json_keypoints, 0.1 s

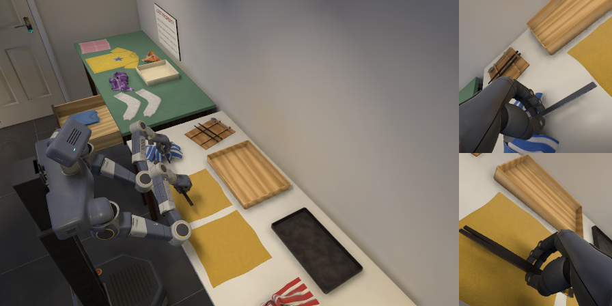R 477 -17 893, 0 0 -100, 100 0 0, 11, tips 15 31 124, 24 57 125, 6 57 125, -10 43 56, -22 42 51. L 500 294 912, 0 0 -100, -100 0 0, 5, tips 15 -35 124, 24 -55 126, 6 -56 126, -11 -43 56, -22 -42 51. Base. Camera 109 -1124 2159, 38 65 -66, 87 -50 0
{"right": {"points": [477.3, -17.5, 1013.1, 461.9, -17.1, 893.1, 493.1, -17.1, 893.2], "thumb": [15.0, 30.9, 124.1], "index": [24.3, 56.8, 125.2], "middle": [6.4, 57.4, 124.9], "ring": [-10.0, 43.1, 55.8], "little": [-21.9, 41.6, 50.8]}, "left": {"points": [499.9, 293.5, 1031.9, 487.1, 293.6, 912.0, 512.1, 293.7, 911.9], "thumb": [15.3, -35.4, 124.2], "index": [24.2, -54.6, 125.6], "middle": [6.2, -56.4, 125.5], "ring": [-10.5, -42.7, 55.5], "little": [-22.2, -42.2, 50.7]}, "base": [0.0, 0.0, 0.000]}

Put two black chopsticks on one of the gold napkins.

{"right": {"points": [477.2, -17.8, 1013.4, 467.3, -17.5, 893.4, 487.3, -17.5, 893.4], "thumb": [16.7, 44.9, 120.1], "index": [22.4, 50.1, 123.4], "middle": [6.0, 50.8, 122.0], "ring": [-10.0, 42.7, 55.8], "little": [-21.5, 41.6, 50.7]}, "left": {"points": [499.7, 293.1, 1032.3, 489.4, 293.3, 912.3, 509.4, 293.3, 912.3], "thumb": [18.0, -51.4, 118.3], "index": [21.8, -45.0, 121.8], "middle": [6.1, -48.5, 121.6], "ring": [-10.8, -42.9, 55.3], "little": [-21.8, -42.2, 50.6]}, "base": [-2.4, -3.6, 0.000]}
